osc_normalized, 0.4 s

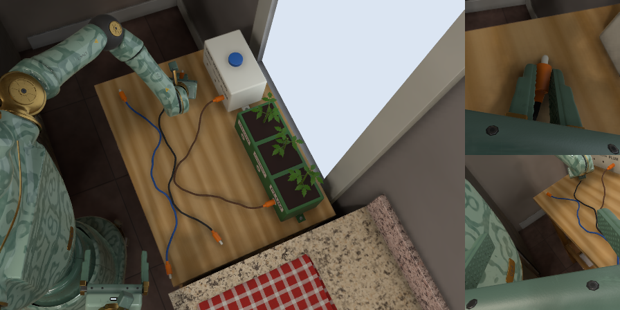R 295 -68 345, -11 95 -30, 98 6 -16, 110. L 389 585 16, 3 77 -64, 100 -4 -1, 15. Base. Camera 458 -247 1460, 7 36 -93, 100 4 9

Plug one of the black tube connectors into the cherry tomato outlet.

[0.000, 0.000, 0.000, 0.000, 0.000, 0.000, -1.00, 0.015, -0.018, 0.087, 0.000, 0.002, -0.253, 1.00, 0.000, 0.000, 0.000]
